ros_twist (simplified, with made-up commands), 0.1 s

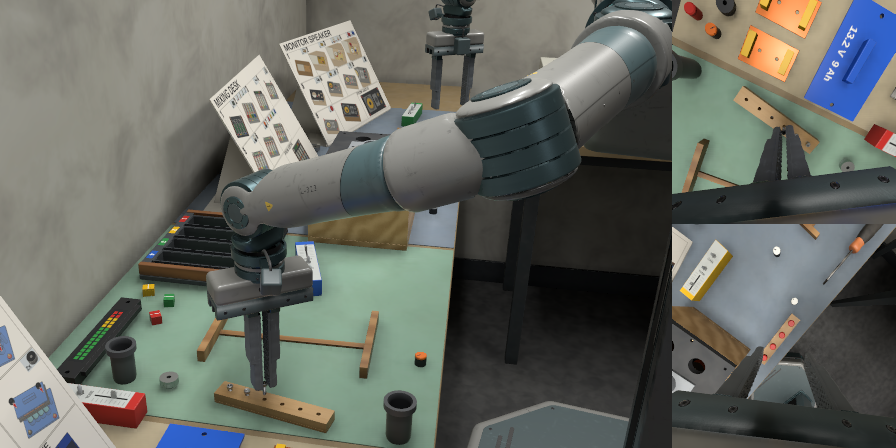R 446 -382 963, 0 0 -100, -76 -65 0, 67. L 475 603 831, 0 0 -100, 72 69 0, 8. Base. Camera 97 1354 1451, 31 -85 -42, -94 -35 1

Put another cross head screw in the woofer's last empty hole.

right_twist: {linear: {x: 0.000, y: 0.000, z: 0.000}, angular: {x: 0.00, y: 0.00, z: 0.00}}
right_gripper: {position: 0.067}
left_twist: {linear: {x: 0.014, y: -0.064, z: 0.233}, angular: {x: 0.00, y: -0.01, z: 0.04}}
left_gripper: {position: 0.000}
cmd_vel: {linear: {x: 0.000, y: 0.000}, angular: {z: 0.00}}
